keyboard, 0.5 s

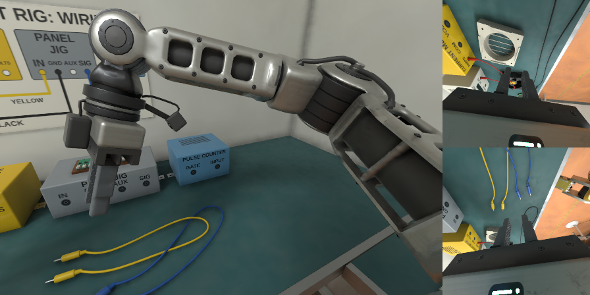R -174 175 212, -27 93 -25, 66 0 -75, 24. L -432 174 105, -36 93 -9, 24 0 -97, 24. Base. Head -23 24. Camera 341, 0 41 91, 100 0 0

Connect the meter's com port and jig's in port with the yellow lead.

R> d1 L> w1 B 13 1 6.4
